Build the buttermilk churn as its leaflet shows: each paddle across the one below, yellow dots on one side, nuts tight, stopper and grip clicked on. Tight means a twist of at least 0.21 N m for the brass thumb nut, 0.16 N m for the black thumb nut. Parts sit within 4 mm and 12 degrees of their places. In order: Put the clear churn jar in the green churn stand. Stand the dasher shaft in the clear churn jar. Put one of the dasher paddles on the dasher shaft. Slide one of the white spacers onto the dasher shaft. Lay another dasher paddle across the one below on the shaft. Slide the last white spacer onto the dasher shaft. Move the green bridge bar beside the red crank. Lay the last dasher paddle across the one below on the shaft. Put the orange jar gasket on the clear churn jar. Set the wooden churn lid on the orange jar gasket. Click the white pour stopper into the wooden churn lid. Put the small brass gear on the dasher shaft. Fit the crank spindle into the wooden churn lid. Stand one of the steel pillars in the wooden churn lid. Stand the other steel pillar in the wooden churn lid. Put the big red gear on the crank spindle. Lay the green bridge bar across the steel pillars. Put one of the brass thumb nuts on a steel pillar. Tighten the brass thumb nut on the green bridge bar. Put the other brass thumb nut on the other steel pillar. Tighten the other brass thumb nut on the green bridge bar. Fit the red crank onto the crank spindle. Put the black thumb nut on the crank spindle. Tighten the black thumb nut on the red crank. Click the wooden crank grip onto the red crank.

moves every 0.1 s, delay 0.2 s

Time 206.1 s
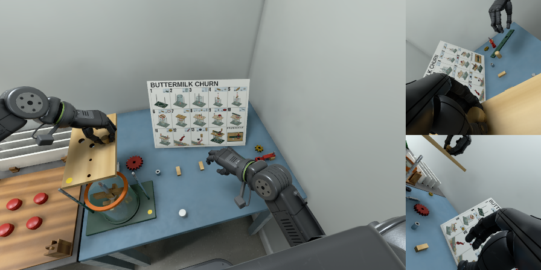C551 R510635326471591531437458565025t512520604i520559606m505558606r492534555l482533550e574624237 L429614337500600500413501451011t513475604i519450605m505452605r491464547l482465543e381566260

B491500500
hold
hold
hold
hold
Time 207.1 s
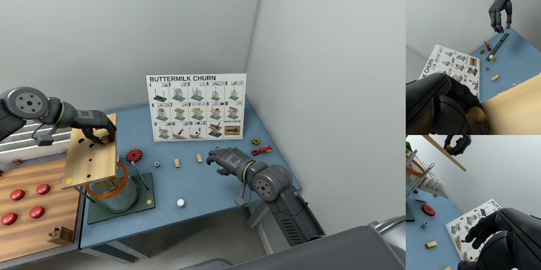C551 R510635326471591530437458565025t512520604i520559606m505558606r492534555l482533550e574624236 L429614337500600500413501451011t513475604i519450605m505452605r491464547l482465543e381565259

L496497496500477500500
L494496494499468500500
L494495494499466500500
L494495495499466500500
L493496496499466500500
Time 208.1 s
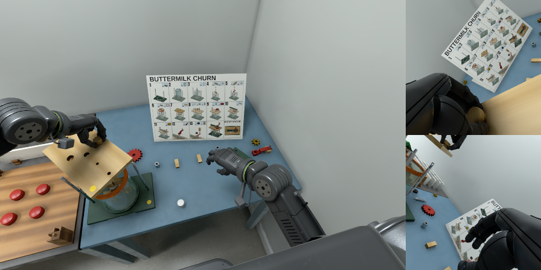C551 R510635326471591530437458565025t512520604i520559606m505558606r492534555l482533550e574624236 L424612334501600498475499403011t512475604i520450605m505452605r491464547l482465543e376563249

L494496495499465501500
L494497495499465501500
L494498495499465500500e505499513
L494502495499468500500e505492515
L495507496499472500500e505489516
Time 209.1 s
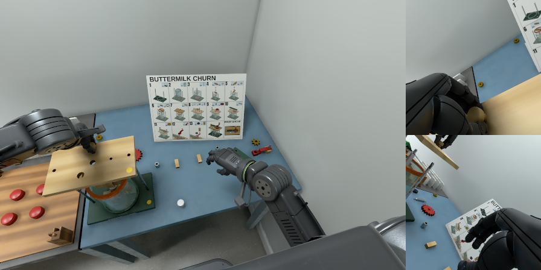C551 R510635326471591530437458565025t512520604i520559606m505558606r492534555l482533550e574624236 L419617331503600498549497413011t512475604i519450605m505452605r491464547l482465543e379560256

hold
L501499499
L501499499
L501502499498500500500
L500506498497499499500
L500509498497499499500
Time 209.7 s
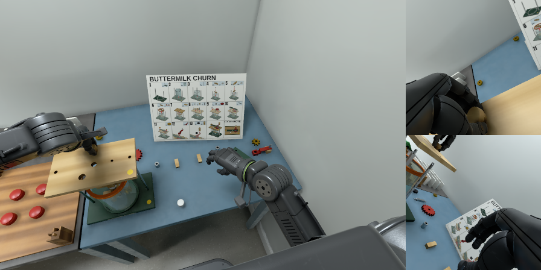C551 R510635326471591530437458565025t512520604i520559606m505558606r492534555l482533550e574624236 L419619331503600498549497413011t512475604i519450605m505452605r491464547l482465543e379560257

L500509499
L500507499
L501506499
L501505499
hold
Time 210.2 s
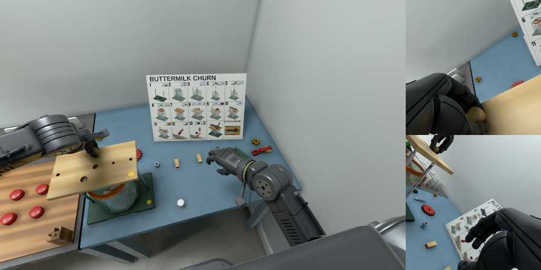C551 R510635326471591530437458565025t512520604i520559606m505558606r492534555l482533550e574624236 L419622331504600495550494414011t512475604i519450605m505452605r491464547l482465543e379561257

hold
hold
Lm500506496
hold
hold
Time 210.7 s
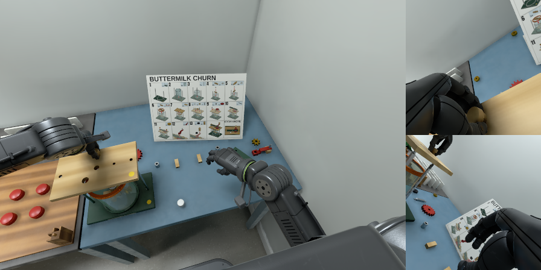C551 R510635326471591530437458565025t512520604i520559606m505558606r492534555l482533550e574624236 L419624331504600495550494414011t512475604i520450605m505452605r491464547l482465543e380562257

hold
L501499498
hold
hold
hold
hold
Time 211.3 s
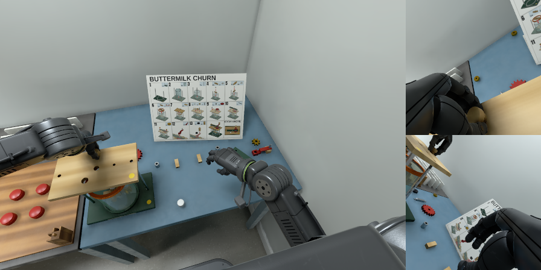C551 R510635326471591530437458565025t512520604i520559606m505558606r492534555l482533550e574624236 L419624331504600495550494414011t512475604i519450605m505453605r491464547l482465543e379562257

L501506499
L501514499
L501520499500500500500
L501522499
L501522499501500500500
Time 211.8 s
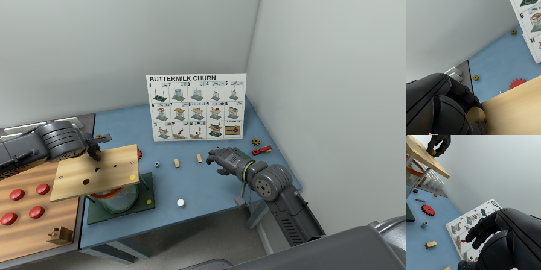C551 R510635326471591530437458565025t512520604i520559606m505558606r492534555l482533550e574624236 L419627331504600495550494414011t512475604i519450605m505453605r491464547l482465543e380563257

L501522499
L501518499
L501514499
L501508498m500505498
hold
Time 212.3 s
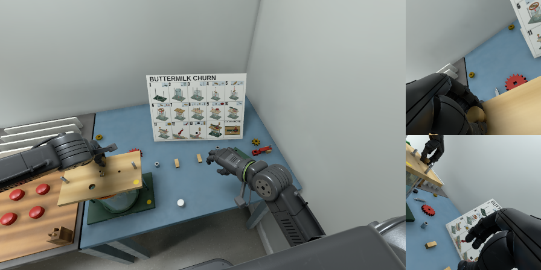C551 R510635326471591530437458565025t512520604i520559606m505558606r492534555l482533550e574624236 L419637331504600496550494414011t512475604i520450605m505452604r491464547l482465543e381568258

hold
L501500499500500500500t501489497i499507498m500504498
Lt500496499i500502499m500501499
Lt500501500i500499500m500499500
Lt500501500i500498500m500498500
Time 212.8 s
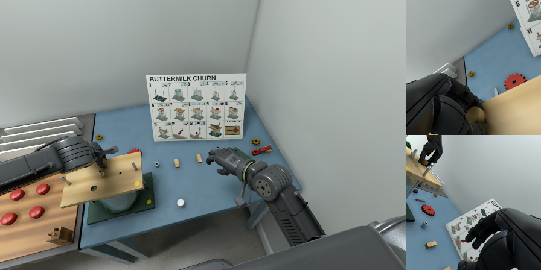C551 R510635326471591530437458565025t512520604i520559606m505558606r492534555l482533550e574624236 L419638331504600496550495414012t512475604i520450605m505452605r491464547l482465543e381568258

Lt500501500i500497501m500498500
Lt500502500i500496501m500497500
Lt500505500i500492500m500493500r500501501l500501501
Li500491500m500491500r500502503l500500502
Lt501502500i500491500r500501505l500501503
Lt501499500m501497500l501502505
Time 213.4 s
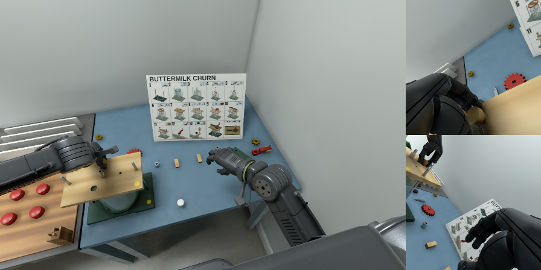C551 R510635326471591530437458565025t512520604i520559606m505558606r492534555l482533550e574624236 L419638331504600496550495414021t512480604i519446605m505446605r491465547l481465543e381569258

Li501496500r500500502
Lt500499500r500500502l500500502
L500492499m500499501l500500501e499493501
L501477499i500499501m500499501r500500502l500500501
L509463497501503500500t500507500i500496500m500493500l501501502
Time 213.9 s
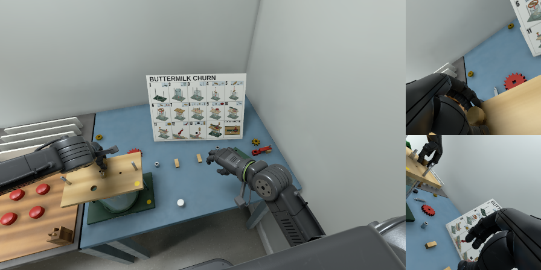C551 R510635326471591530437458565025t512520604i520559606m505558606r492534555l482533550e574624236 L419637331504600496550495414027t513480604i520438605m505442605r491466553l482466548e381568258

L524458492501509500500m500494500r500500502
L540461487501516500500
L552466484501521501500i500499500
L560473482501524501500e507491516
L565480481501526501500e511489523
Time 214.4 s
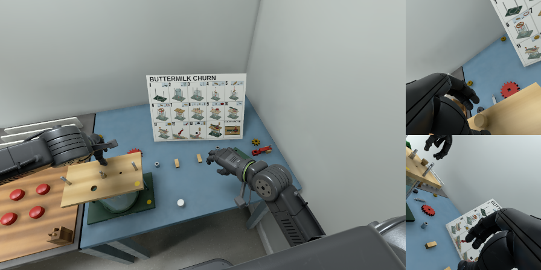C551 R510635326471591530437458565025t512520604i520559606m505558606r492534555l482533550e574624236 L430622328503600497537496407039t513486604i520435605m505435605r491466555l482467550e380563259

L566492480501527501500e515490528
L565505480501527500500e517496529
L559522481501525500500
L550538483501521500500
L541551486500516500500
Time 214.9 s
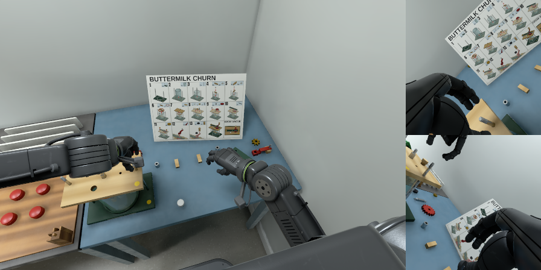C551 R510635326471591530437458565025t512520604i520559606m505558606r492534555l482533550e574624236 L456620320501600499501499400039t513487604i520435605m505435605r491466555l482467550e386561269

L533559488500513500500e522537514
L529563490501511499500e522542508
L527564491501511499500e522544503
L526565491501510500500e523544501
L525564491501510500500e525541501
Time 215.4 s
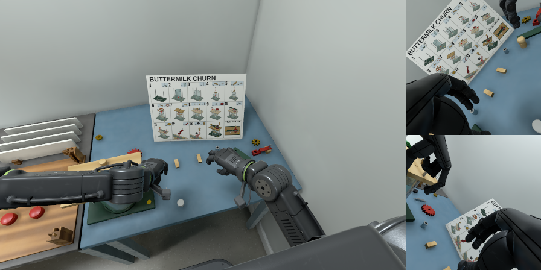C551 R510635326471591530437458565025t512520604i520559606m505558606r492534555l482533550e574624236 L469641316500600499482499402039t513487604i520435605m505435605r491466555l482467550e394572275

L523560491501509500500e525536501
L520551493501508500500
L514537494501506500500
L508521496
hold
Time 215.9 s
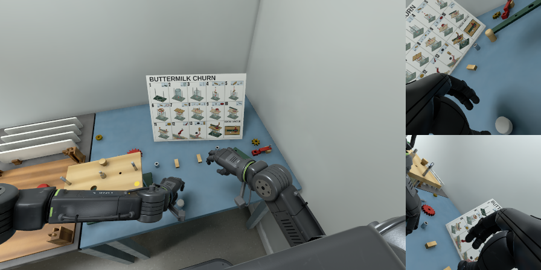C551 R510635326471591530437458565025t512520604i520559606m505558606r492534555l482533550e574624236 L479667313499600499468499405039t513487604i520435605m505435605r491466555l482467550e405590275

hold
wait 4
L499500500
hold
hold
hold
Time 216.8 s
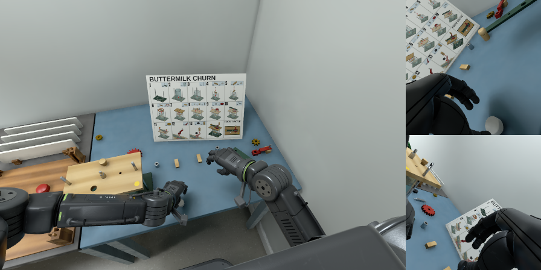C551 R510635326471591530437458565025t512520604i520559606m505558606r492534555l482533550e574624236 L480669312500600500467500405039t513487604i520435605m505435605r491466555l482467550e406592275

L500499499
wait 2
L500510498
L500520498500500499500
L500527498
L500525499t500497500i500503500m500503500e508512496
L500517499t500495500i500505500m500505500e506507499
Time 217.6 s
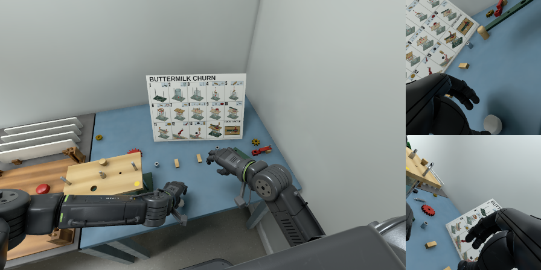C551 R510635326471591530437458565025t512520604i520559606m505558606r492534555l482533550e574624236 L480673312500600500467500405039t513487604i520435605m505435605r491466555l482467550e407595274

Lt500495500m500505500
Lt500495500i500504500m500505500
Lt500496500i500504500m500506500
Lt500496500i500504500m500506500
Lt500496500i500504500m500506500
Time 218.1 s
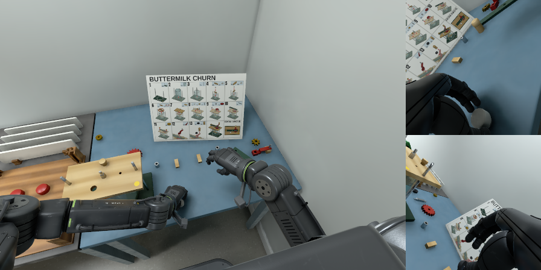C551 R510635326471591530437458565025t512520604i520559606m505558606r492534555l482533550e574624236 L480679312500600500467500405028t513481604i520440605m505441606r491466555l482467550e409596273

Lt500496500i500504500m500506500
Lt500501500i500504500m500501499
Li500504500m500500499
Li500505500
Lt500494499i499500500m500503499
